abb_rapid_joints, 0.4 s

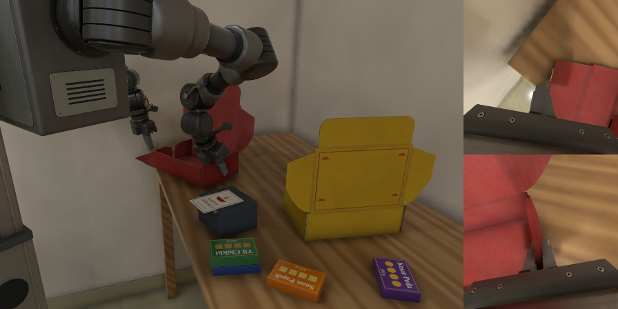R joints 81 3 -122 92 -61 -40 6, 543 -67 41, 50 -5 -86, -9 -100 0, 9. L joints 84 40 -123 86 -41 -12 -50, 582 349 28, 26 -2 -97, -9 -100 0, 0. Torso joints 792. Base. Camera -267 -739 475, 74 58 -34, 62 -79 0
T_ROB_R: MoveAbsJ [81.1,2.6,-121.7,92.4,-61.5,-40.2,6.0], vmax, fine, tool0;
T_ROB_R: g_MoveTo 8.5;
T_ROB_L: MoveAbsJ [83.9,39.8,-123.3,85.7,-41.3,-11.9,-49.9], vmax, fine, tool0;
T_ROB_L: g_MoveTo 0.0;
Set_torso [792.4];
Set_base [0.0,0.0,0.0];

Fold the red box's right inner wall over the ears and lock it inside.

T_ROB_R: MoveAbsJ [81.0,2.7,-121.7,92.9,-61.5,-40.6,6.4], vmax, fine, tool0;
T_ROB_R: g_MoveTo 5.6;
T_ROB_L: MoveAbsJ [84.0,39.8,-123.3,86.0,-41.4,-12.2,-49.7], vmax, fine, tool0;
